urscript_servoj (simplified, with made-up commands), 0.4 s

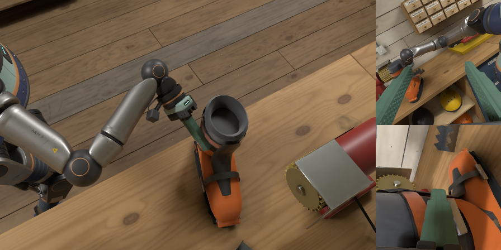R joints 59 63 -47 98 -161 110 166, 478 -560 214, 20 -81 -56, -27 50 -82, 0. L joints 57 28 -17 92 -48 90 -62, 387 84 392, -35 -93 -7, -87 35 -36, 80. Torso joints 382. Camera 140 -890 1130, 31 38 -87, 85 -53 7
right: servoj([1.0249, 1.1053, -0.8174, 1.7049, -2.8063, 1.9174, 2.8939])
right: rq_move(255)
left: servoj([1.0013, 0.4897, -0.3017, 1.6127, -0.8419, 1.5689, -1.0848])
left: rq_move(0)
set_torso([0.382])

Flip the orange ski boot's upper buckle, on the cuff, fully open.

right: servoj([1.0452, 1.1194, -0.8911, 1.6880, -2.7636, 1.8903, 2.6131])
right: rq_move(254)
left: servoj([1.0111, 0.4822, -0.3098, 1.6004, -0.8475, 1.5692, -1.0848])
set_torso([0.380])
